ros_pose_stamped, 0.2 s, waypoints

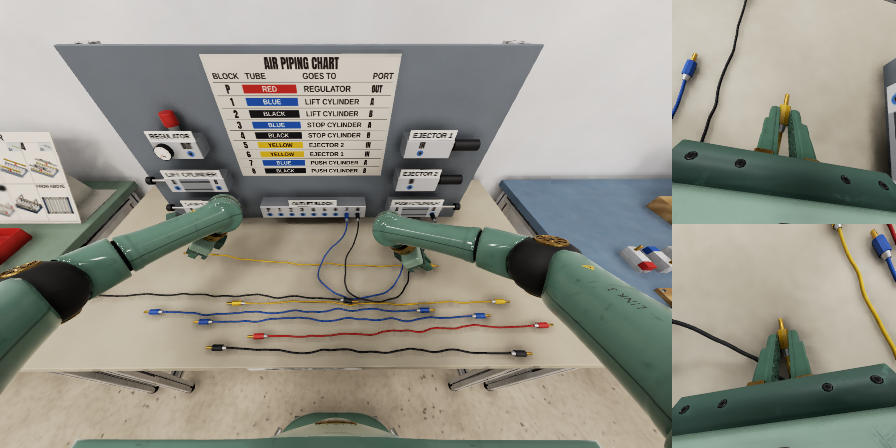R 508 -270 817, -2 -67 -74, -100 4 0, 12. L 521 406 861, 0 68 -74, 100 0 0, 12. Base. Head 0 47. Camera 142 0 1385, 68 0 -73, 0 -100 0
right_pose: {position: {x: 0.5084, y: -0.2698, z: 0.8167}, orientation: {x: 0.646, y: -0.674, z: 0.250, w: 0.258}}
right_gripper: {position: 0.0123}
left_pose: {position: {x: 0.5209, y: 0.4060, z: 0.8611}, orientation: {x: -0.659, y: -0.659, z: -0.256, w: 0.258}}
left_gripper: {position: 0.0120}
base: {forward: 0.0000, left: 0.0000, turn_left: 0.000}
head: {pan: 0.001, tilt: 0.822}

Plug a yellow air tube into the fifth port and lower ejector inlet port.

right_pose: {position: {x: 0.5084, y: -0.2696, z: 0.8348}, orientation: {x: 0.647, y: -0.673, z: 0.249, w: 0.257}}
right_gripper: {position: 0.0000}
left_pose: {position: {x: 0.5210, y: 0.4060, z: 0.8611}, orientation: {x: -0.659, y: -0.659, z: -0.256, w: 0.258}}
left_gripper: {position: 0.0000}
base: {forward: -0.0002, left: 0.0000, turn_left: 0.000}
